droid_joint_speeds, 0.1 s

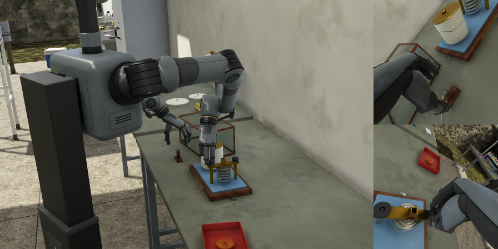R joints 88 29 -116 71 -62 86 12, 448 -98 131, -1 -1 -100, -81 -59 1, 17, tips 16 28 123, 25 61 125, 6 62 124, -14 43 56. L joints 33 66 -60 102 75 -33 -15, 549 225 91, 0 0 -100, -62 78 0, 64, tips 17 -6 124, 27 -87 125, 6 -87 124, -16 -87 121. Torso joints 832. Base. Camera -629 -1216 837, 61 71 -34, 74 -67 -6

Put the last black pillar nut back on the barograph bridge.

[-0.35, 0.46, 0.23, -0.03, 0.72, -0.35, 1.24, 0.98, 0.000, 0.000, 0.000, 0.000, 0.000, 0.000, 0.000, 0.000, 0.000, 0.000, 0.000, 0.000, 0.01, -0.01, 0.00, -0.02, 0.02, -0.01, -0.02, 0.33, 0.000, 0.000, 0.000, 0.000, 0.000, 0.000, 0.000, 0.000, 0.000, 0.000, 0.000, 0.000, -0.002, 0.000, 0.000, 0.00]
